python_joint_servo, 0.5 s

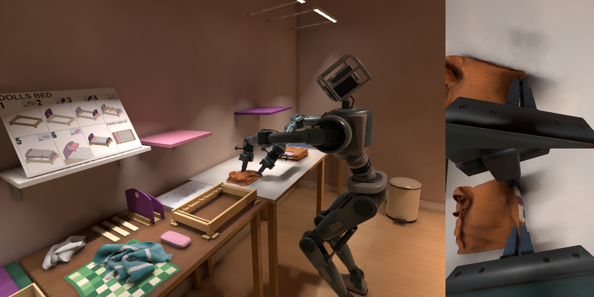R joints 91 -6 -115 86 -129 65 -67, 495 118 804, 60 11 -79, 0 -99 -14, 6. L joints 86 13 -103 60 77 -73 50, 618 111 802, 24 14 -96, 0 -99 -14, 5. Torso joints 326. Base. Camera -254 1430 1362, 60 -76 -25, -80 -60 -7
right.servo_j([1.581, -0.110, -2.014, 1.496, -2.258, 1.131, -1.177])
right.gripper.move(0.006)
left.servo_j([1.493, 0.231, -1.791, 1.043, 1.344, -1.274, 0.870])
left.gripper.move(0.005)
torso.move(0.326)
base.move(0.000, 0.000, 0.000)

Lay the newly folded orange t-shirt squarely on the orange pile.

right.servo_j([1.651, -0.124, -1.959, 1.506, -2.158, 1.189, -1.239])
right.gripper.move(0.000)
left.servo_j([1.550, 0.292, -1.744, 1.119, 1.373, -1.324, 0.862])
left.gripper.move(0.000)
